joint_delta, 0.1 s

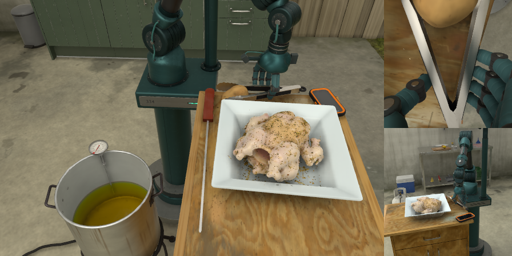R joints -62 20 119 3 43 -131, 243 386 907, 1 -6 -100, -98 -19 0, 49, tips 0 -30 144, 35 41 147, 12 38 147, -12 35 146, -35 33 146. Camera 1135 250 1534, -73 -10 -67, -11 99 -3

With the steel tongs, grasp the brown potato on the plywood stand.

R500499498502504499485t500523493i500491499m500490498r500490498l500491498
